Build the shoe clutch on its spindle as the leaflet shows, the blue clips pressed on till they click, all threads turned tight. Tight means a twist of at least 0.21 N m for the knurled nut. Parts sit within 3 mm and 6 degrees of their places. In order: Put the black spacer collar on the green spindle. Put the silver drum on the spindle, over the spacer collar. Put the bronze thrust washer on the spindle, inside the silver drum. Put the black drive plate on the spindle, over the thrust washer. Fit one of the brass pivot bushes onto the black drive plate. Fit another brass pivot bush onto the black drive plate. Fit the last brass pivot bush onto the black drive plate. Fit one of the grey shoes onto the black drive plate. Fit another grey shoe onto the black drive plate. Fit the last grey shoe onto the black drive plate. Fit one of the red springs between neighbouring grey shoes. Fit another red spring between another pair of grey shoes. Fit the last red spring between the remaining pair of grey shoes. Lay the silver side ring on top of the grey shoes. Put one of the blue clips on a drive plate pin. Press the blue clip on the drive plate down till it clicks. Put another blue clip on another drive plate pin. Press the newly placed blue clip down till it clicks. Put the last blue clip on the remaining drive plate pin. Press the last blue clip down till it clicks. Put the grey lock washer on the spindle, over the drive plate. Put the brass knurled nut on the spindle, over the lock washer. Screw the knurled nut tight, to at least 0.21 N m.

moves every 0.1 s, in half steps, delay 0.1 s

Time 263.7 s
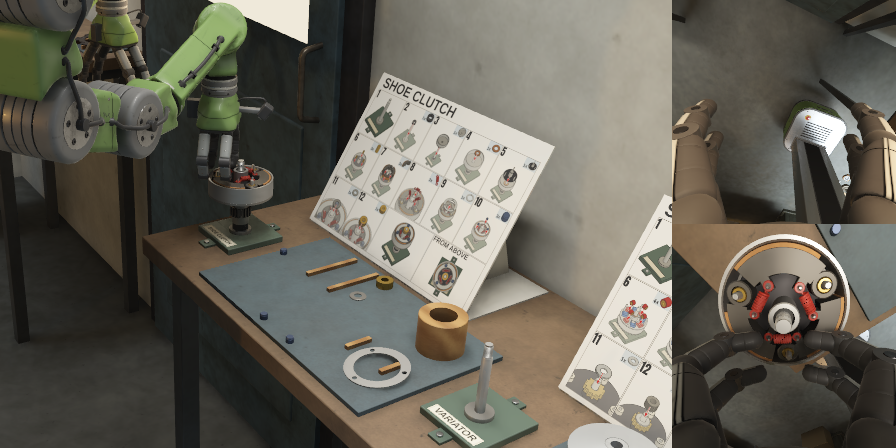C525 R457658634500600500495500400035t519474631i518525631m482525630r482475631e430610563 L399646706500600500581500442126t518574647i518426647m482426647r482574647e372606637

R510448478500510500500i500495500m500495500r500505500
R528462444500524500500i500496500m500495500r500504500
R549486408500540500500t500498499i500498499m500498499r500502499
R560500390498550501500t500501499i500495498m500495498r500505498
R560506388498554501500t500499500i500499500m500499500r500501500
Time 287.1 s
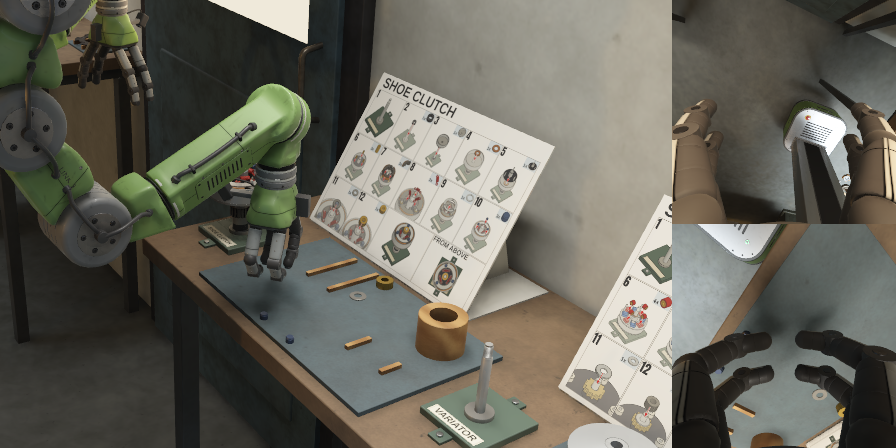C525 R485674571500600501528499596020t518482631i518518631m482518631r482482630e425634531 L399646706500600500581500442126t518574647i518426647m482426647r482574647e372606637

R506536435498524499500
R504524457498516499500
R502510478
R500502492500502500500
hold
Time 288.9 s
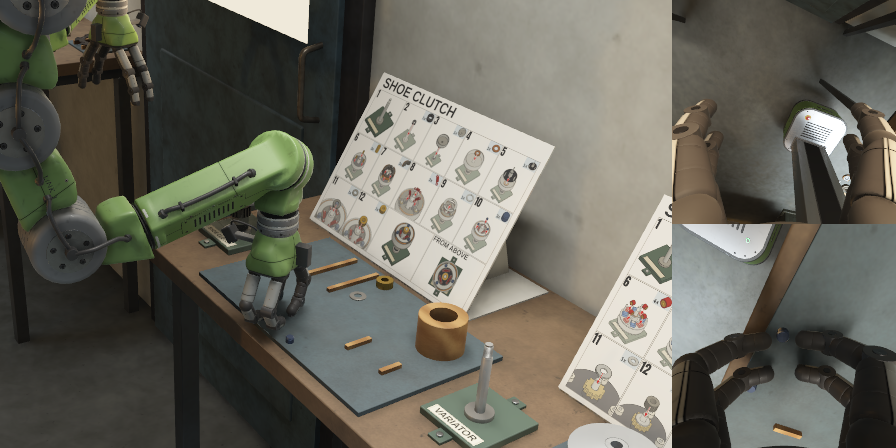C525 R486685560500600500543500590020t518482631i518518631m482518631r482482630e419637525 L399646706500600500581500442126t518574647i518426647m482426647r482574647e372606637

R498508499t500507500i500495500m500495500r500505500
R498504499i500495500m500495500
R499504498t500504500i500495500m500495500r500505500
Rt500498500i500499500m500495500r500505500
Rm500495500r500505500
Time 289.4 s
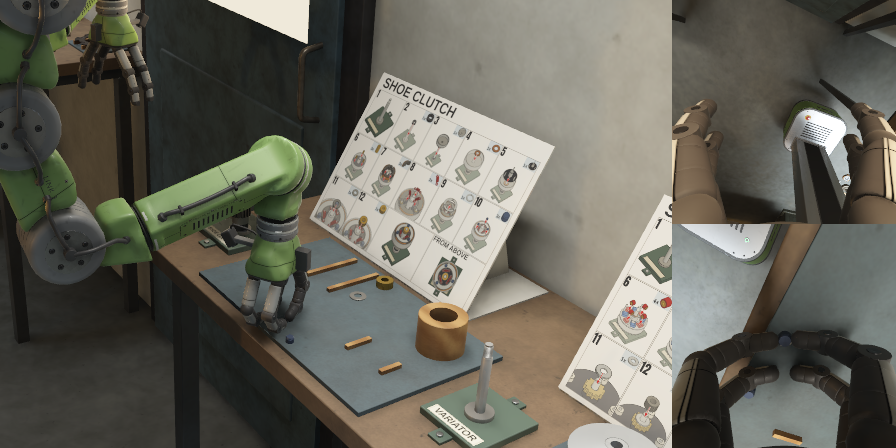C525 R486687560500600500543500590010t518488631i518514631m482512631r482488630e418638525 L399646706500600500581500442126t518574647i518426647m482426647r482574647e372606637

Rm500495500r500505500
Rm500495500r500505500
Rt500501500i500499500m500499500r500501500
Rt500503499i500496498m500498498r500502498
Rm500497498
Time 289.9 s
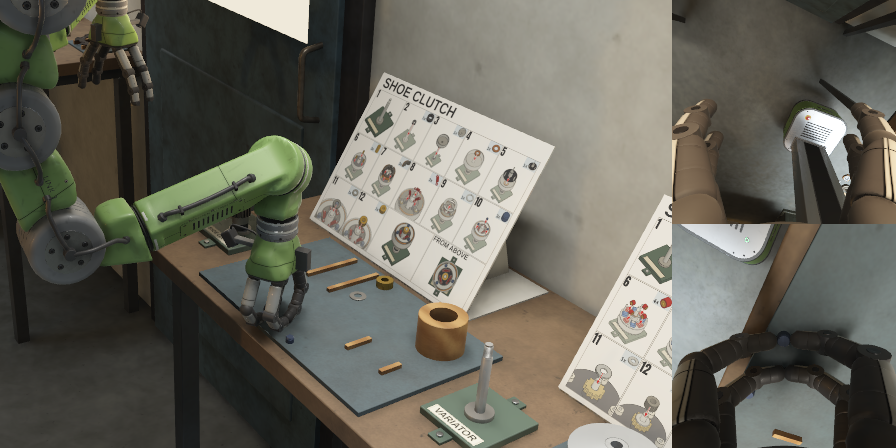C525 R486687560500600500543500590011t518487630i518513630m482507630r482493630e418638525 L399646706500600500581500442126t518574647i518426647m482426647r482574647e372606637

R499502498r500502499
Ri500497499m500498499
hold
hold
R499492498
R500482500
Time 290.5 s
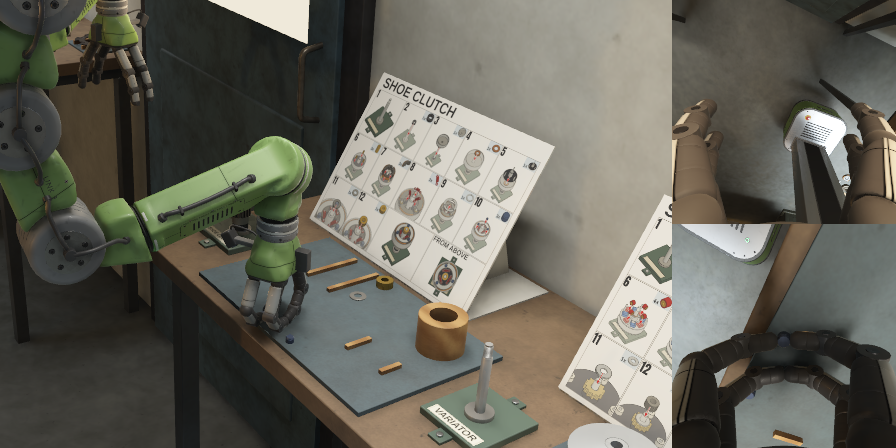C525 R486687560500600500543500590009t518488630i518513630m482507630r482493630e418638525 L399646706500600500581500442126t518574647i518426647m482426647r482574647e372606637

R498468514
R493456531
R489448561
R485444589
R483442603
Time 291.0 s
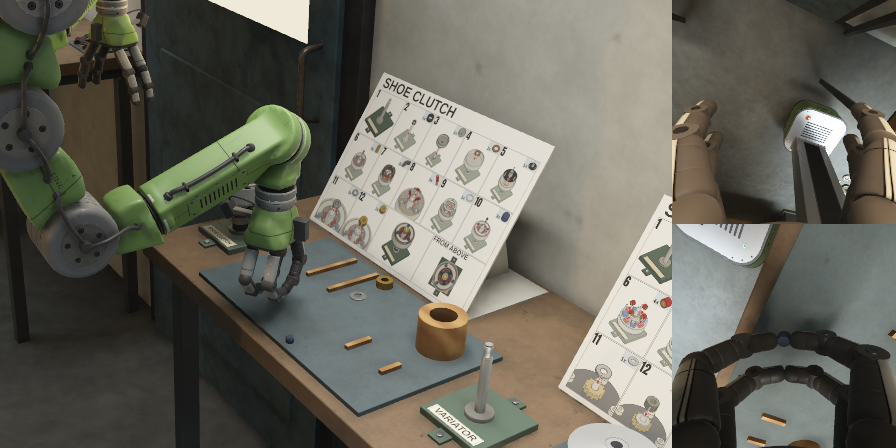C525 R484677569500600500543500590009t518488630i518513630m482507630r482493630e422636527 L399646706500600500581500442126t518574647i518426647m482426647r482574647e372606637

R483442603500500500500
R483442603
R483442603
R483444603
R483452603
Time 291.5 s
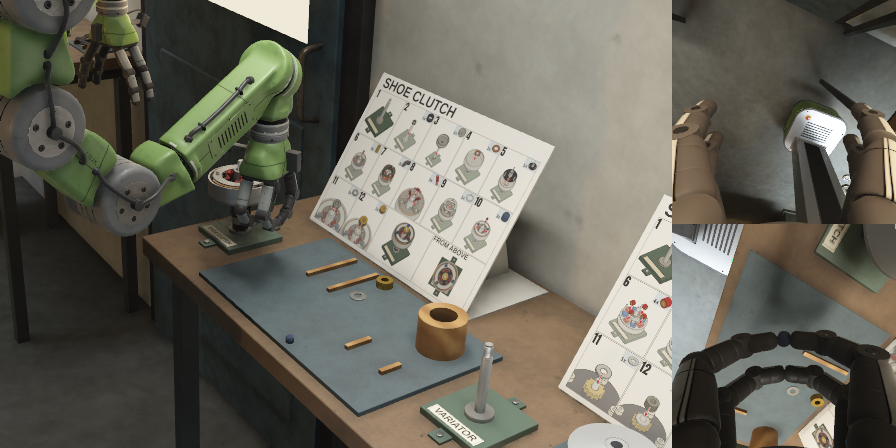C525 R480662597501600499543501590009t518488630i518513630m482507630r482493630e432629542 L399646706500600500581500442126t518574647i518426647m482426647r482574647e372606637

R484468601
R486482594
R488494571
R491498547
R496498522
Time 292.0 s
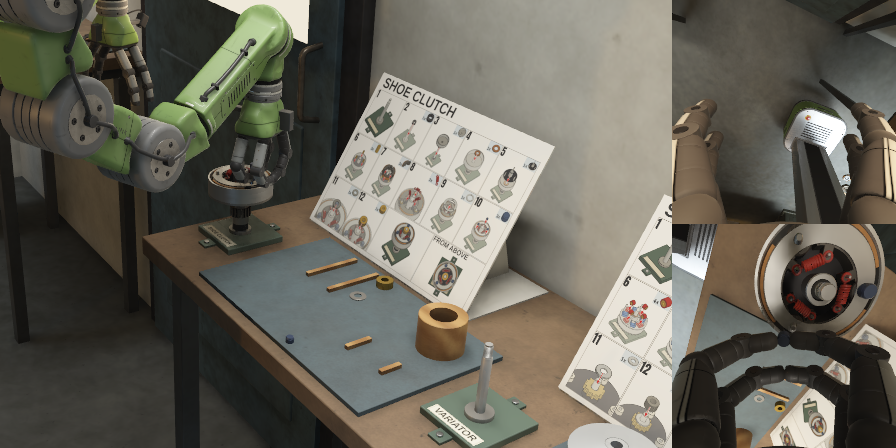C525 R476656622500600499543501590009t518488630i518513630m482507630r482493630e438621561 L399647706500600500581500442126t518574647i518426647m482426647r482574647e372606637

hold
hold
hold
hold
hold
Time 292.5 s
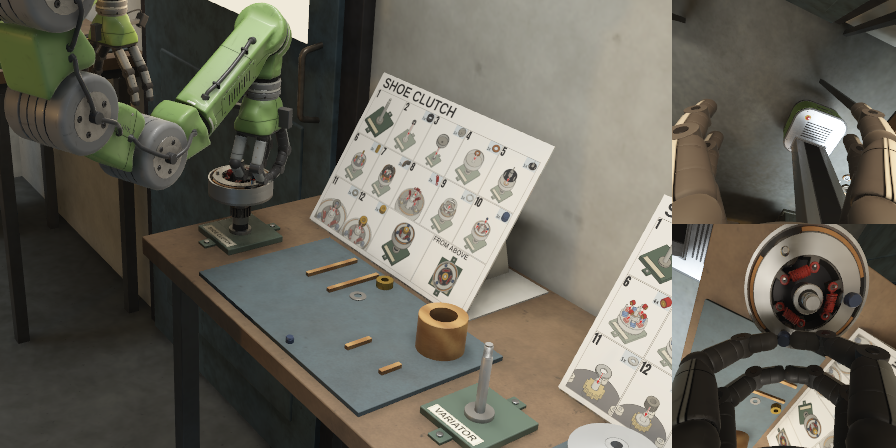C525 R476656623500600500543500590009t518488630i518513630m482507630r482493630e438621561 L399646706500600500581500442126t518574647i518426647m482426647r482574647e372606637

R501502496
R500504494501502502500
R500510494
R499516496
hold
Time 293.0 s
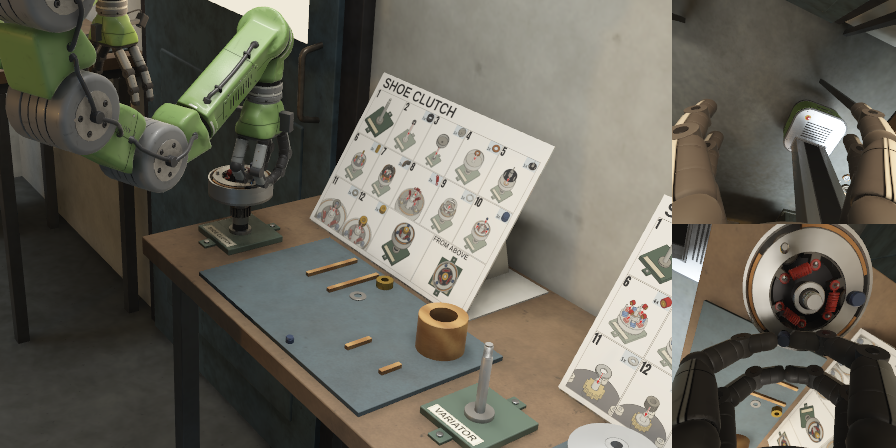C525 R476658623499600500544500590009t518488630i518513630m482507630r482493630e438622561 L399646706500600500581500442126t518574647i518426647m482426647r482574647e372606637

R499504498
hold
hold
hold
hold
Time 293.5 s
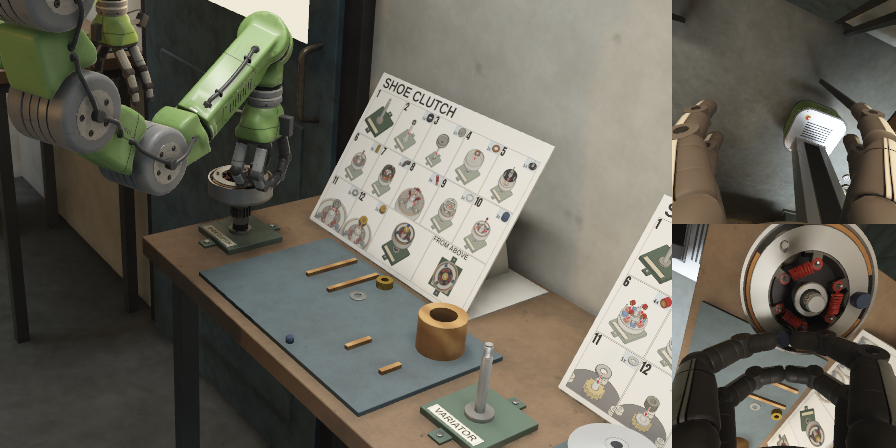C525 R476659623499600500544500590009t518488630i518513630m482507630r482493630e438623561 L399646706500600500581500442126t518574647i518426647m482426647r482574647e372606637

R499498496
R500498494
hold
hold
hold
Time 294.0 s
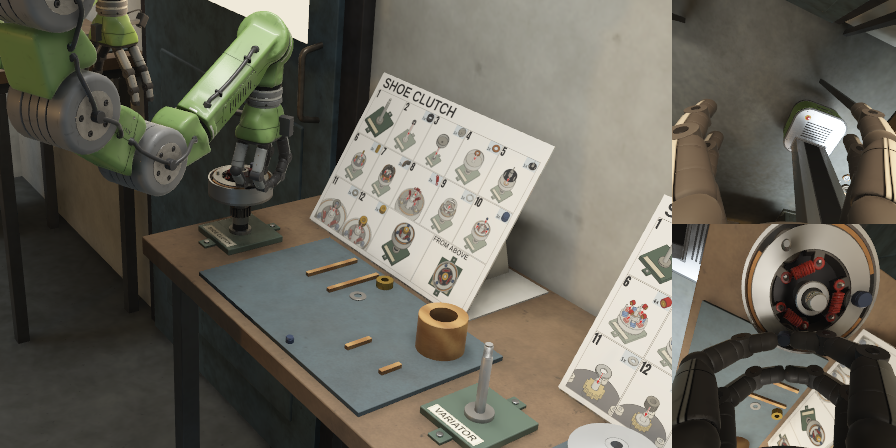C525 R476659622499600500544500590009t518488630i518513630m482507630r482493630e438623560 L399646706500600500581500442126t518574647i518426647m482426647r482574647e372606637

Ri500499500m500499500r500501500
Rt500501500i500499500m500499500r500501500
Rt500499500i500501500m500501500r500499500
Rt500498500i500502500m500502500r500498500
Rt500497500m500503500r500497500
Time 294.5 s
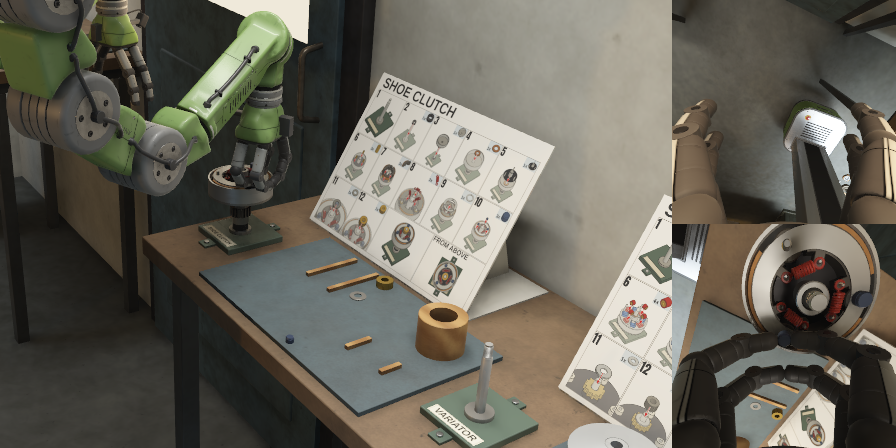C525 R476659622499600500544500590012t518487630i518514631m482508630r482492630e438623560 L399646706500600500581500442126t518574647i518426647m482426647r482574647e372606637

Rt500497500i500503500m500503500r500497500
Rt500497500i500503500m500506500r500494500
Ri500502500m500506500r500493500
Ri500499500m500505500
Ri500499500
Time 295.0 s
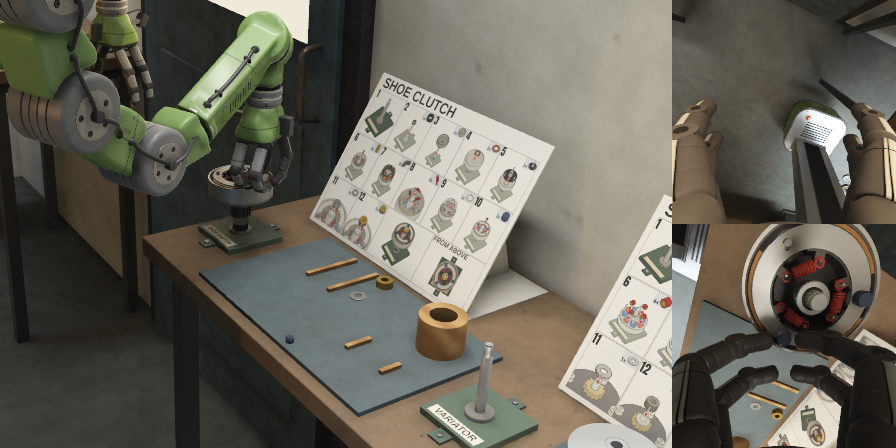C525 R476659622499600500544500590018t518483630i518517631m482514630r482486630e438623560 L399646706500600500581500442126t518574647i518426647m482426647r482574647e372606637

R501492498
R501482498
R501480498t500506500i500495500m500496500r500505500
R501488496
R499494498i500495500m500496500
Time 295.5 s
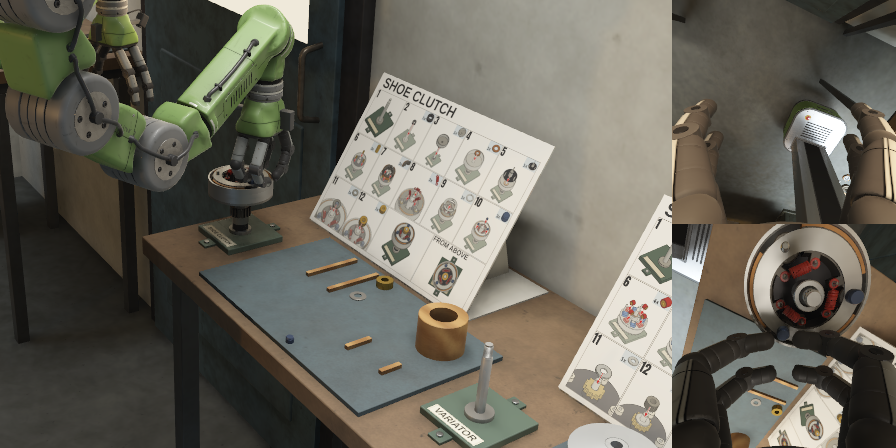C525 R477656622499600500544500590012t518486630i518514631m482514630r482486630e439621561 L399646706500600500581500442126t518574647i518426647m482426647r482574647e372606637

Rt500503500i500495500m500495500r500505500
Rt500503500i500495500r500505500
Rt500503500i500495500m500495500r500505500
R501498496t500504500i500495500m500495500r500505500
Rt500504500
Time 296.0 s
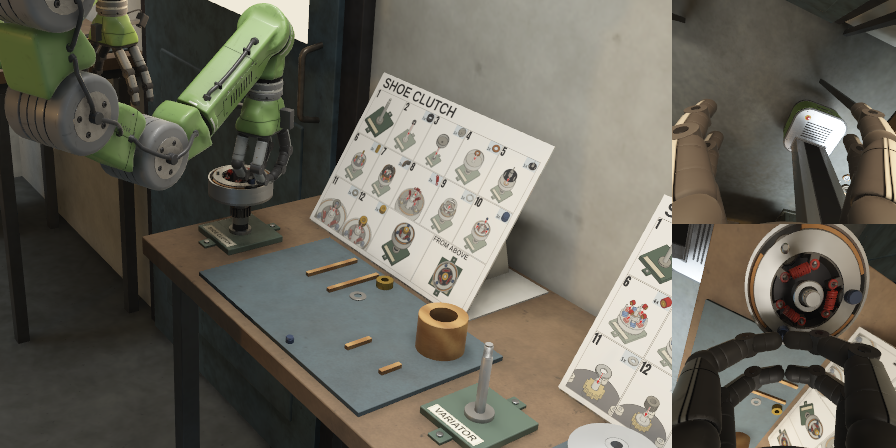C525 R476656623499600500544500590000t518492630i518507631m482508630r482493630e439621561 L399646706500600500581500442126t518574647i518426647m482426647r482574647e372606637

R499500496t500502500i500499500m500499500r500501500
R499502498t501502498i500495497m500496497r500504497
R499506498r500505497
R499510496m500496498
R497514495t500502499
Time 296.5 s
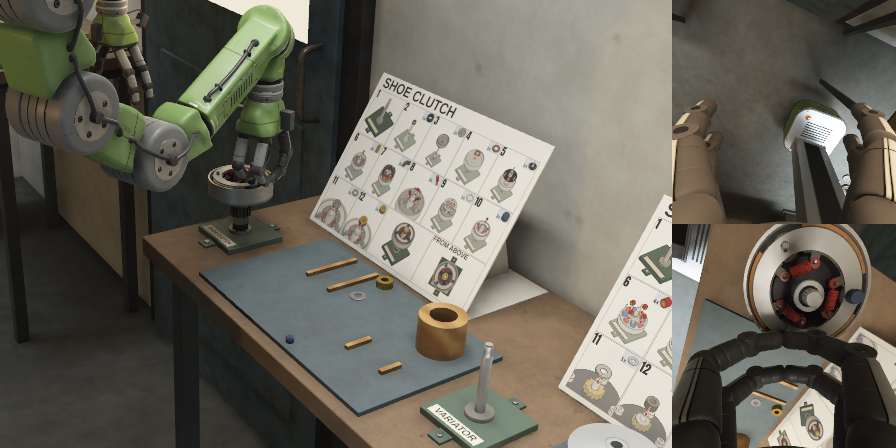C525 R477657623499600501544500590000t519493630i518505630m482506630r482494630e439622561 L399646706500600500581500442126t518574647i518426647m482426647r482574647e372606637

R498520493t500503498i500494497m500494497r500506497
R498524493t500507497i500488494m500488493r500512493
R496530493t500510495i500484491m500484490r500516490
R496532491
R497536489i500485493
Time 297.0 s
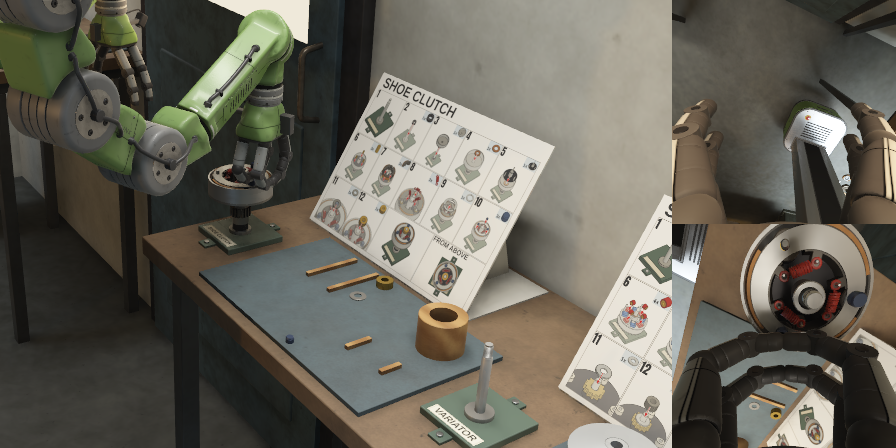C525 R477658623499600502544499590000t519494627i518505627m482506630r482495630e439623561 L399646706500600500581500442126t518574647i518426647m482426647r482574647e372606637

R495538488i500485494
R495538488
hold
hold
R496518491
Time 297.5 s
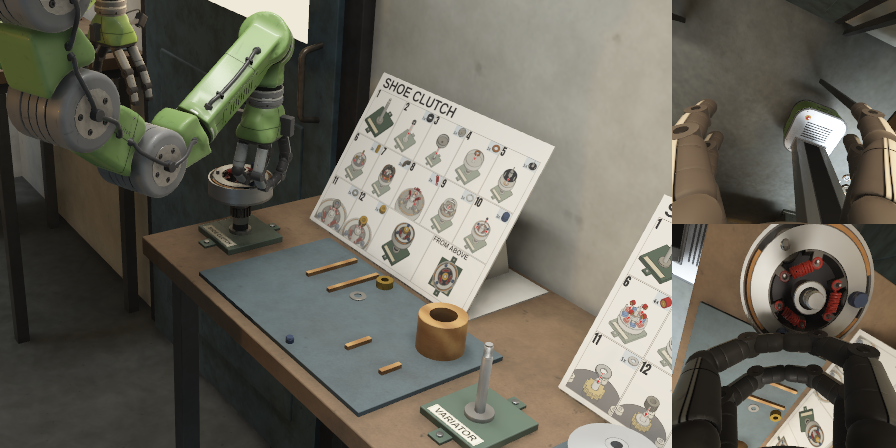C525 R477659623499600503544498590000t519494626i518505626m482506631r482495631e439623560 L399646705500600500581500442126t518574647i518426647m482426647r482574647e372606637

R498500493
R499486496
R500474492t500508497r500515490
R502472478499494498500t500503497i500492495m500491493r500509493
R506482458501486498500t500495500i500504499m500503498r500497498
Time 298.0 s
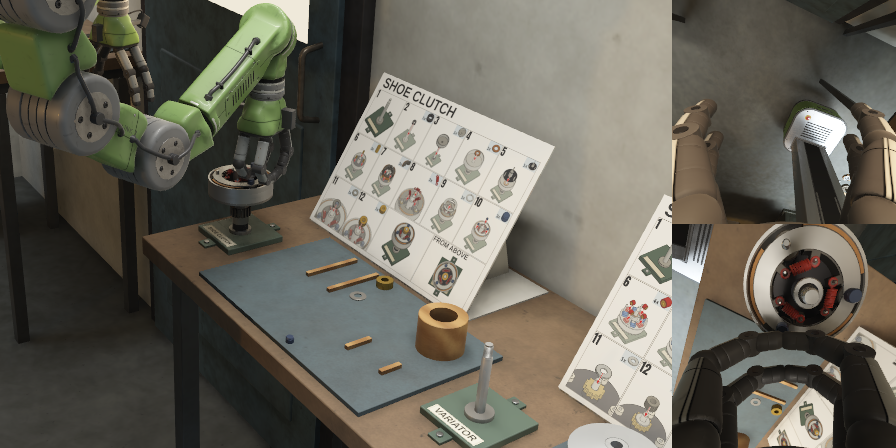C525 R477655622499600500543500590000t519494630i518504630m482506631r482495631e439621561 L399647706500600500581500442126t518574647i518426647m482426647r482574647e372606637

R516508428500476500500t500489502i500513501m500511500r500488500
R526530401500468500500t500490502i500513501m500512501r500488501
R529542390498464499500t500493500
R529544390498464499500
R529544390498464499500m500501500r500498500
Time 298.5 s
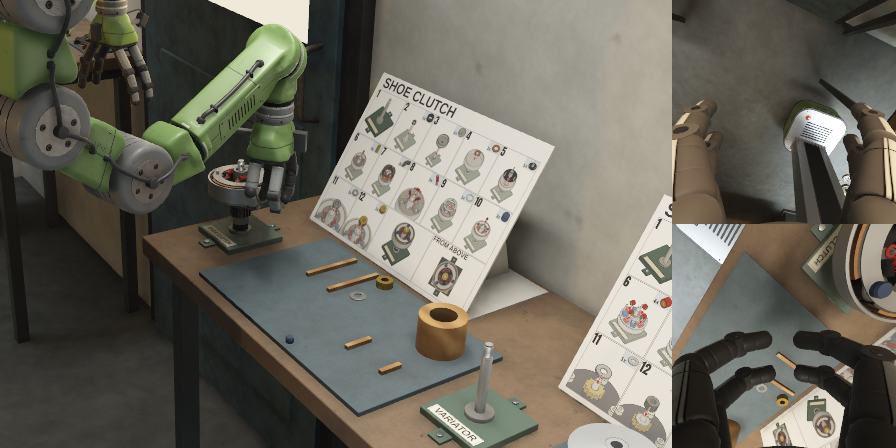C525 R482660600499600500519500598019t519482631i518517630m482518631r482483631e435623548 L399646706500600500581500442126t518574647i518426647m482426647r482574647e372606637

R527544389500464500500i500501500
R527542389500462500500
R527542389499462498500
R527544389499464498500
R526544391498464499500
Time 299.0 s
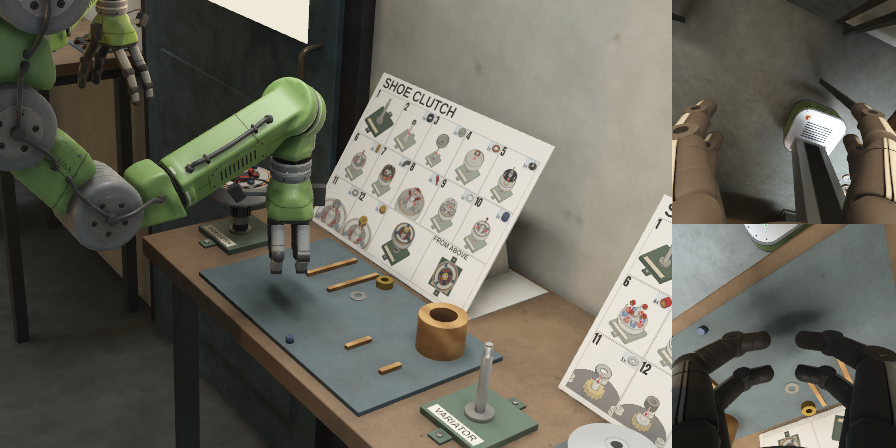C525 R490672572500600501485499599021t519481630i518518630m482518631r482482631e428629532 L399646706500600500581500442126t518574647i518426647m482426647r482574647e372606637

R527540397498466499500
R522536408498470499500
R517526432499478498500
R511516455499486498500
R505508476498492499500
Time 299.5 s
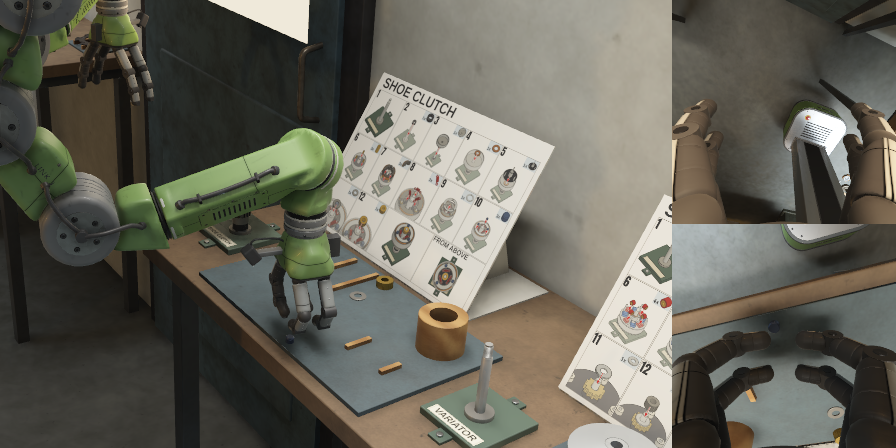C525 R496681548500600500459500591021t519481630i518518630m482518631r482482631e423631526 L399646706500600500581500442126t518574647i518426647m482426647r482574647e372606637

hold
hold
hold
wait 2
R498500499
R498500501
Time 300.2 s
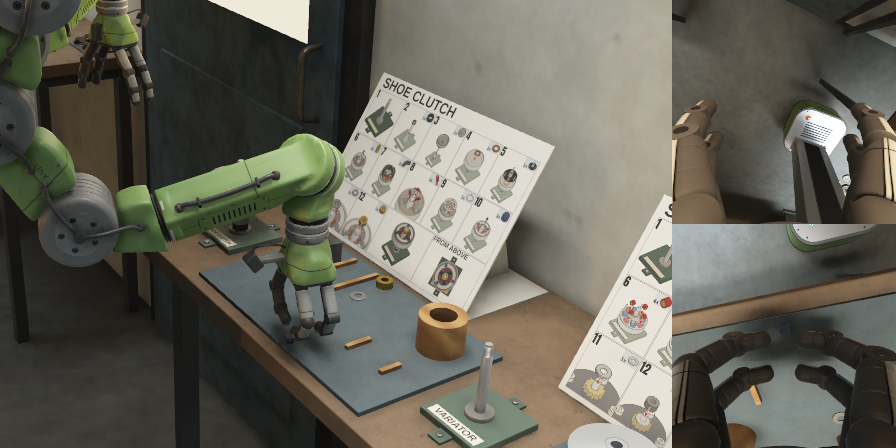C525 R496681547500600500458500591021t519481630i518518630m482518631r482482631e424631526 L399646706500600500581500442126t518574647i518426647m482426647r482574647e372606637

hold
hold
hold
R499508498
R498516499
R498518499
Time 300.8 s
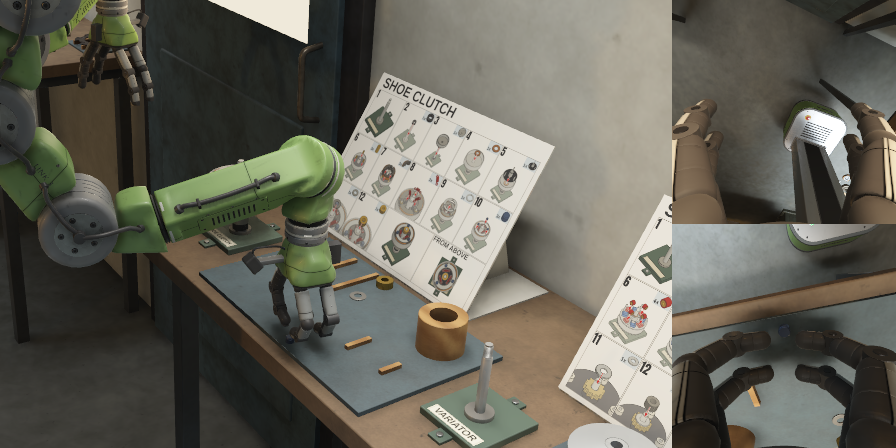C525 R496683548500600500458500591021t519481630i518518630m482518631r482482631e423632526 L399646706500600500581500442126t518574647i518426647m482426647r482574647e372606637

R500514500
R501514498
R501512498t500503500i500498500m500497500r500503500
R499510498t500505500i500495500m500495500r500505500
Rm500495500r500505500
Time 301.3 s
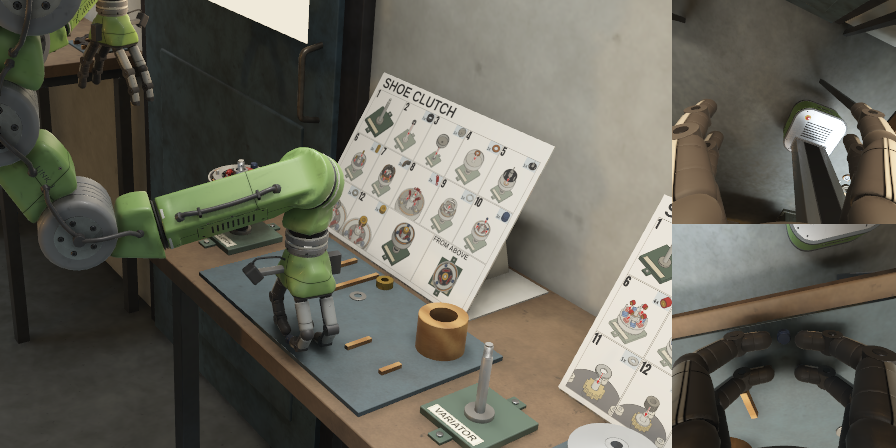C525 R496687548500600500458500591018t519483630i518517630m482517631r482483631e423633526 L399646706500600500581500442126t518574647i518426647m482426647r482574647e372606637

R498502499t500504500i500495500m500495500r500505500
Ri500495500m500495500r500505500
Rt499500500i500498500m500495500r500505500
Rt499498500i500501500m500495500r500505500
Rt500498500i500501500m500495500r500505500
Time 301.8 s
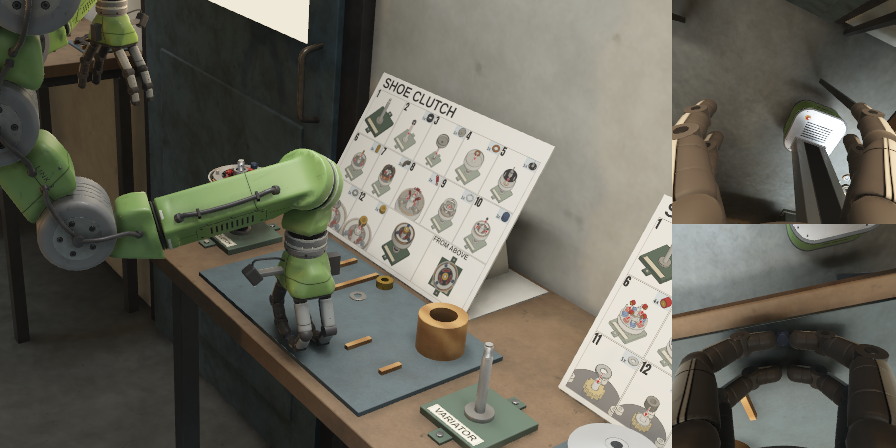C525 R496687548500600500458500591011t518486630i518512631m482509630r482491630e423633526 L399646706500600500581500442126t518574647i518426647m482426647r482574647e372606637

Rt501500500i500499500m500498500r500502500
Rt500503499i500496498m500498498r500502498
Rr500502498
Rt500503499i500496499m500498499
R499500498
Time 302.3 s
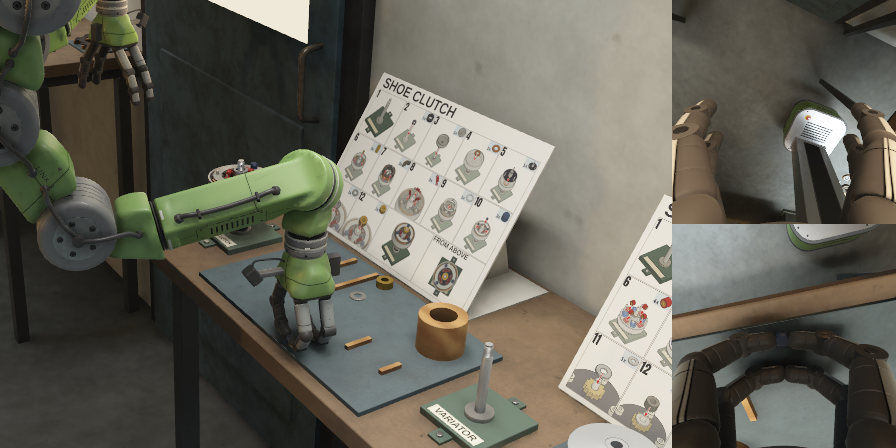C525 R496687548500600500458500591009t518487630i518511630m482507629r482493630e423633526 L399646706500600500581500442126t518574647i518426647m482426647r482574647e372606637

hold
hold
R499492498
R498482499
R493468510502492499500
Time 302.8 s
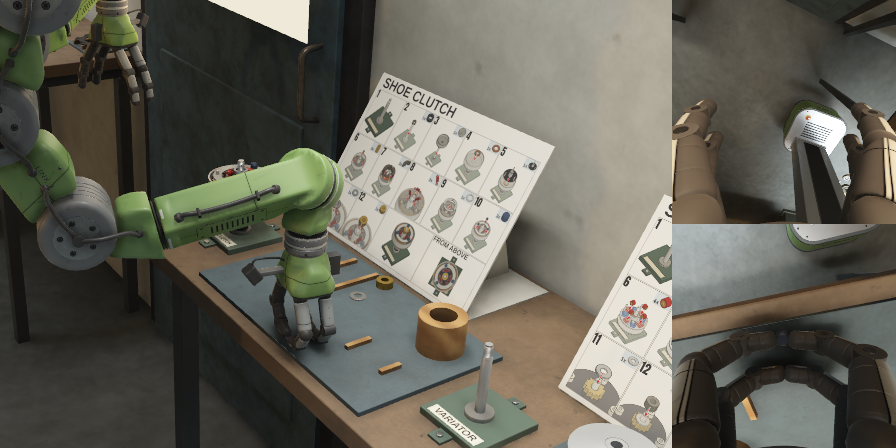C525 R496686548500600500458500591009t519487630i518511631m482507630r482493630e423633526 L399646706500600500581500442126t518574647i518426647m482426647r482574647e372606637

R484458529502478501500
R471450558500456500500
R458448584500436500500
R452446597500426500500
R450444598500424500500
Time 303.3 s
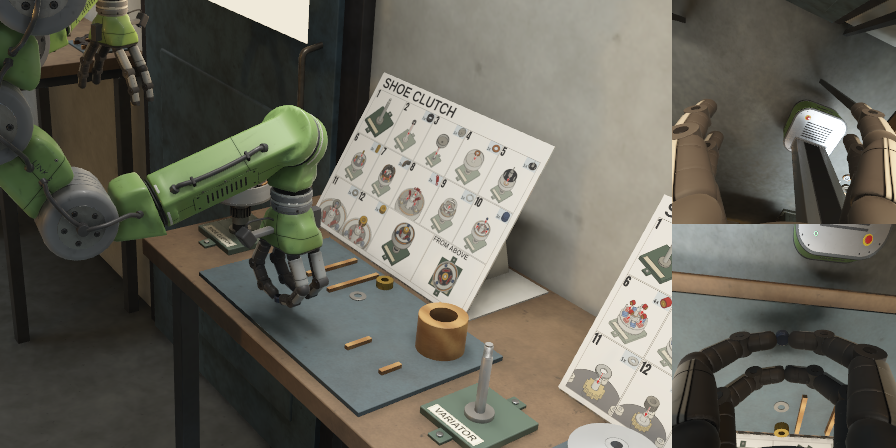C525 R489674562500600500428500570009t519487630i518511631m482507630r482493630e422630527 L399646706500600500581500442126t518574647i518426647m482426647r482574647e372606637

R450444598499424502500
R450444598501424502500
R450446598501424502500
R450446598502424501500
R452444599502424501500
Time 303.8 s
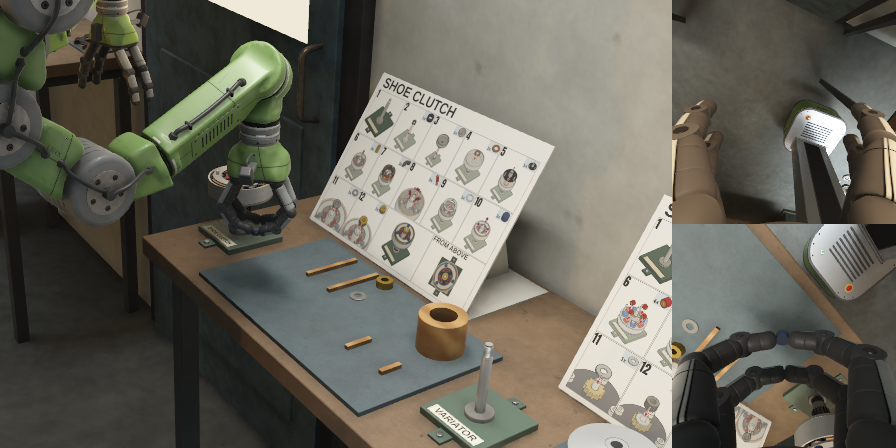C525 R475659591500600499400500501009t519487630i518511631m482507630r482493630e426619536 L399646706500600500581500442126t518574647i518426647m482426647r482574647e372606637

R450446598501424502500
R449454600501424502500
R449466600502424501500
R450484602502424501500
R450502602502426501500
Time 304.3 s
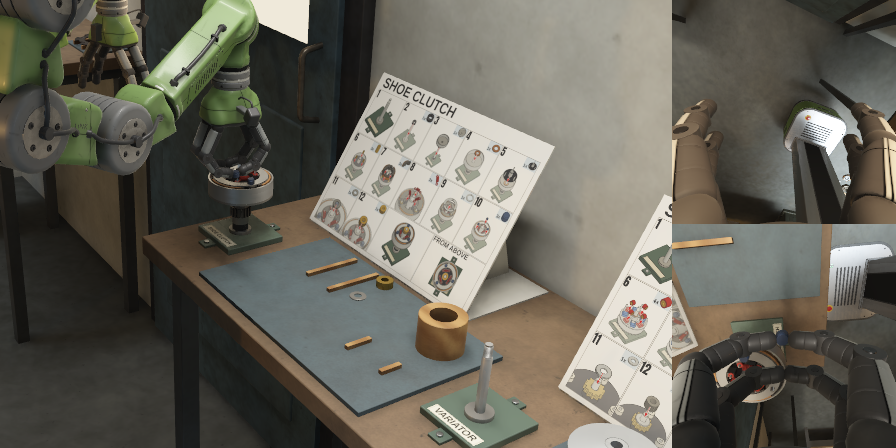C525 R463649615500600499419500442009t519487630i518511631m482507630r482493630e429610548 L399646706500600500581500442126t518574647i518426647m482426647r482574647e372606637

R453516593502432501500
R461522578504444501500
R476528549504464501500
R490532520504484501500
R498522501
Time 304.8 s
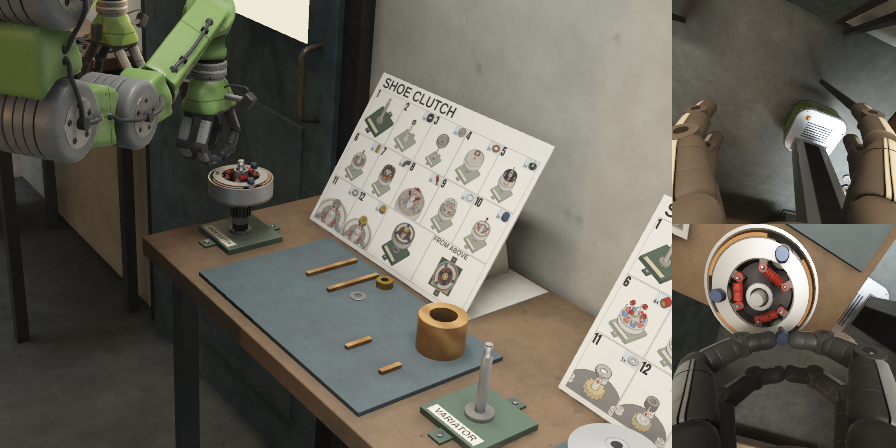C525 R453655635500600499456499410009t519487630i518511631m482507630r482493630e429609564 L399646706500600500581500442126t518574647i518426647m482426647r482574647e372606637

R501508496502500501500
R501500496
hold
hold
R501502498502500499500
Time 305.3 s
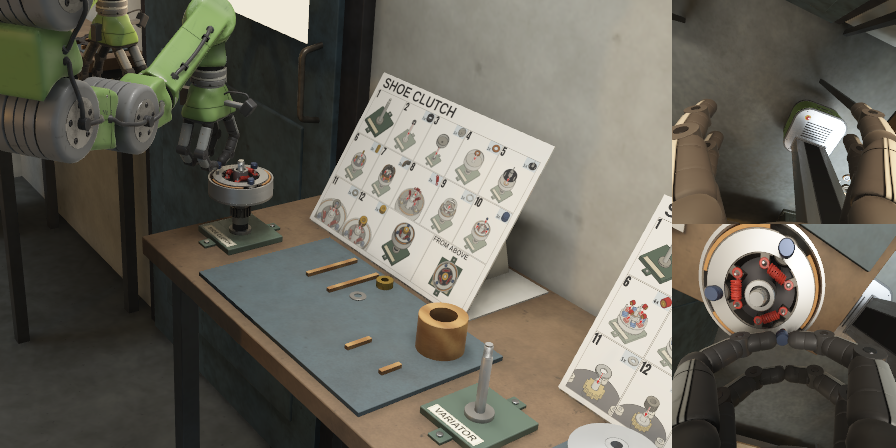C525 R453656635500600499456499410009t519487630i518511631m482507630r482493630e429610564 L399646706500600500581500442126t518574647i518426647m482426647r482574647e372606637

R499504498
R499510496502498501500
R499514498
hold
R499502498
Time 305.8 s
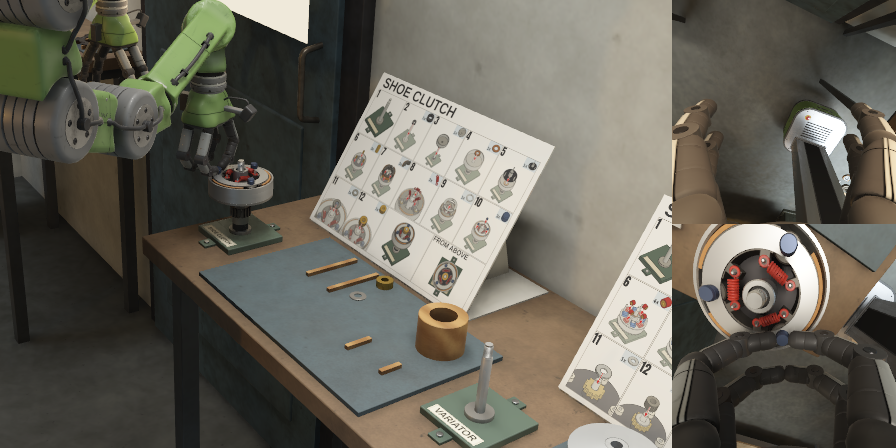C525 R453659635500600501457500410009t519487630i518511631m482507630r482493630e429611563 L399646706500600500581500442126t518574647i518426647m482426647r482574647e372606637

hold
hold
hold
hold
hold
R501500496
